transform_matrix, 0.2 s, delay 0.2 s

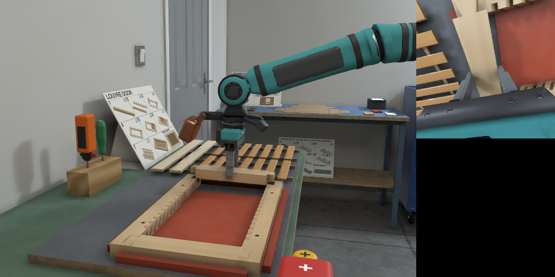R 681 -52 78, 2 -1 -100, 18 98 0, 49. Camera 662 1038 387, 8 -98 -20, -100 -8 0
matrix: -0.983 0.183 0.024 0.681 0.183 0.983 -0.009 -0.052 -0.026 -0.005 -1.000 0.078; gripper: 0.049

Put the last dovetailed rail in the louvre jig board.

matrix: -0.983 0.183 0.014 0.679 0.183 0.983 -0.007 -0.052 -0.015 -0.005 -1.000 0.073; gripper: 0.040
